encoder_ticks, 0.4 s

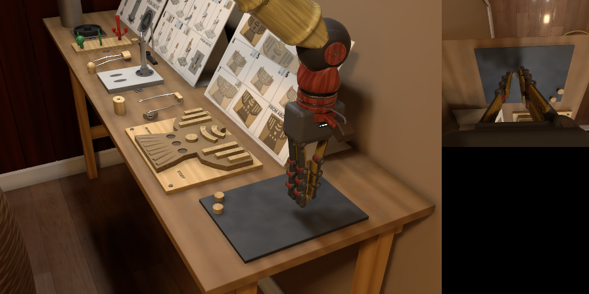R joints 31 23 57 50 1 50 -100, 604 -336 60, 0 1 -100, -93 36 1, 18. Torso joints 260. Camera -22 -696 579, 63 58 -52, 67 -74 0
2396,2313,2695,2612,2054,2620,911,18,260

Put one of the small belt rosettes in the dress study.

2315,2203,2747,2687,2054,2608,991,0,259
